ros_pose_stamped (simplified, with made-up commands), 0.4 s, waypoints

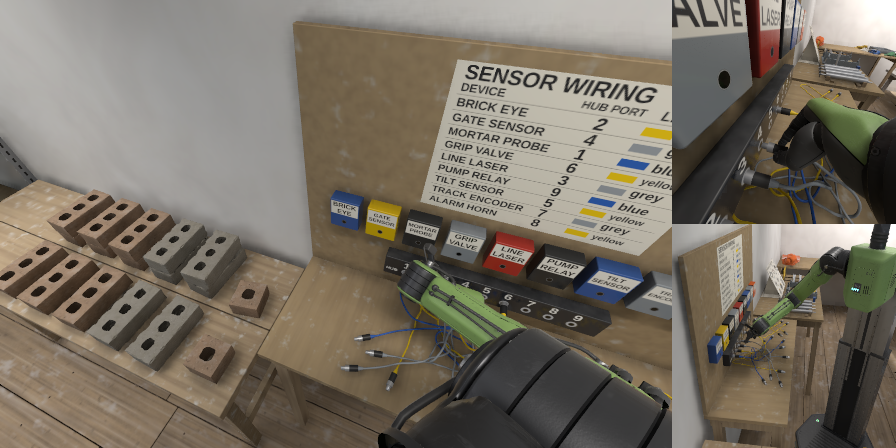R 270 -528 937, 21 -42 -88, -85 -52 5, 2, tips 17 35 124, 17 60 127, 6 45 63, -10 43 55. Base. Head -34 46. Camera 117 -46 1624, 58 -39 -72, -56 -83 0
pose: {position: {x: 0.2701, y: -0.5277, z: 0.9374}, orientation: {x: 0.849, y: -0.470, z: 0.198, w: 0.139}}
gripper: {position: 0.0021}
thumb: {thumb_x: 0.0170, thumb_y: 0.0352, thumb_z: 0.1240}
index: {index_x: 0.0170, index_y: 0.0597, index_z: 0.1267}
middle: {middle_x: 0.0064, middle_y: 0.0449, middle_z: 0.0628}
ring: {ring_x: -0.0101, ring_y: 0.0432, ring_z: 0.0553}
base: {forward: 0.0000, left: 0.0000, turn_left: 0.000}
head: {pan: -0.599, tilt: 0.800}

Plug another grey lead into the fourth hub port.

pose: {position: {x: 0.2756, y: -0.5339, z: 0.9374}, orientation: {x: 0.845, y: -0.475, z: 0.202, w: 0.140}}
gripper: {position: 0.0000}
thumb: {thumb_x: 0.0199, thumb_y: 0.0534, thumb_z: 0.1170}
index: {index_x: 0.0190, index_y: 0.0396, index_z: 0.1192}
middle: {middle_x: 0.0063, middle_y: 0.0450, middle_z: 0.0629}
ring: {ring_x: -0.0100, ring_y: 0.0428, ring_z: 0.0557}
base: {forward: 0.0002, left: 0.0000, turn_left: 0.000}
head: {pan: -0.595, tilt: 0.798}
